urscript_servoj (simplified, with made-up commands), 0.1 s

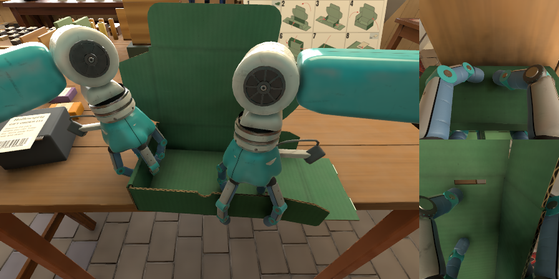R joints 49 21 -69 90 61 -88 -59, 349 -61 20, -14 2 -99, -67 73 11, 80, tips 0 -46 124, 46 0 123, 0 47 123, -46 0 123. L joints 34 24 -44 91 49 -90 -88, 419 116 32, -2 -20 -98, 75 65 -15, 13, tips 0 15 118, 17 0 119, 0 -12 118, -12 0 117. Torso joints 534. Base. Head 0 42. Camera 159 0 335, 74 0 -67, 0 -100 0
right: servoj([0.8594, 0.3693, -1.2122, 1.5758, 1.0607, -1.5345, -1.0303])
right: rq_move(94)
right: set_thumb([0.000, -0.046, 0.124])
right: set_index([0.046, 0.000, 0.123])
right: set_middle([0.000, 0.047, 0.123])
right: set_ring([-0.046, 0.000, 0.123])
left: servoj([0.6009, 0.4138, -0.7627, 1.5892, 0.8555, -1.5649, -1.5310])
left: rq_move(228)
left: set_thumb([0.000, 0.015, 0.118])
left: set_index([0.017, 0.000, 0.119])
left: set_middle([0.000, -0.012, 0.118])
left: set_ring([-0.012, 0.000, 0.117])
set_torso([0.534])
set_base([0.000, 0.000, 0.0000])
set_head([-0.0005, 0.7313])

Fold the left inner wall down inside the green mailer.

right: servoj([0.8522, 0.3570, -1.2175, 1.5313, 1.0792, -1.5275, -1.0606])
right: set_ring([-0.057, 0.000, 0.124])
left: servoj([0.6321, 0.3968, -0.8002, 1.5747, 0.8095, -1.6088, -1.4859])
left: rq_move(255)
left: set_thumb([0.000, 0.006, 0.113])
left: set_index([-0.007, 0.000, 0.104])
left: set_middle([0.000, 0.006, 0.104])
left: set_ring([0.006, 0.000, 0.104])
set_base([0.000, 0.000, 0.0001])
